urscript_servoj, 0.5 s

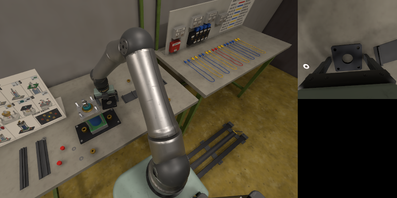R joints 14 43 27 101 -27 43 42, 568 60 13, 0 0 -100, -25 -97 0, 103. Torso joints 533. Base. Camera -3 110 678, 53 -33 -78, -53 -85 0
servoj([0.2360, 0.7537, 0.4739, 1.7565, -0.4797, 0.7469, 0.7413])
rq_move(15)
set_torso([0.533])
set_base([0.000, 0.000, 0.0000])

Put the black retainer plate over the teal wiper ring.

servoj([0.2384, 0.7461, 0.4769, 1.7574, -0.4753, 0.7532, 0.7379])
rq_move(71)
